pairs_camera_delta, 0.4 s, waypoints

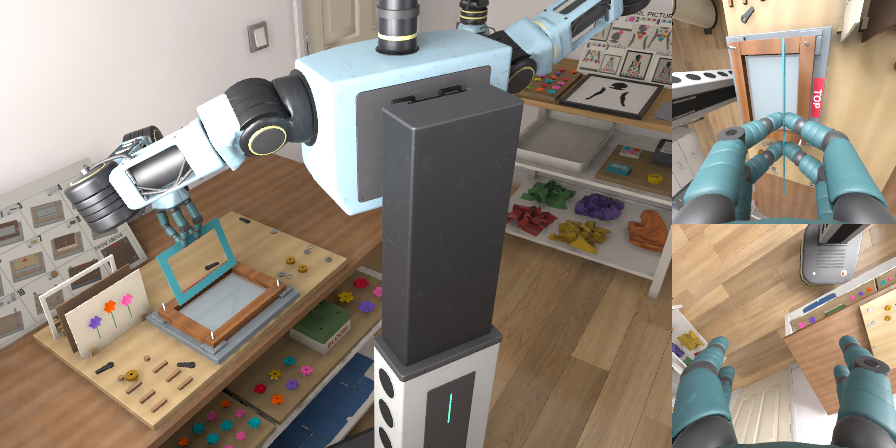R 313 -343 1369, 4 84 55, -90 27 -34, 112, tips 19 -66 131, 19 66 131, -19 66 131, -19 -66 131. L -327 28 1278, 31 87 37, -74 -3 68, 0, tips 19 5 130, 19 -6 131, -19 -6 130, -19 6 130. Base. Camera 904, -4 -83 -55

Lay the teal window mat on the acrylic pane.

R: position x=-1 y=+0 z=+0 thumb thumb_x=+0 thumb_y=+0 thumb_z=+0 index index_x=+0 index_y=+0 index_z=+0 middle middle_x=+0 middle_y=+0 middle_z=+0 ring ring_x=+0 ring_y=+0 ring_z=+0 | L: position x=+39 y=+33 z=-13 rotation rx=-10.0 ry=+10.1 rz=-13.1 thumb thumb_x=+0 thumb_y=-18 thumb_z=-11 index index_x=+0 index_y=+29 index_z=-19 middle middle_x=+0 middle_y=+29 middle_z=-19 ring ring_x=+0 ring_y=-27 ring_z=-18 | base forward=+0 left=+0 turn_left=+0.0
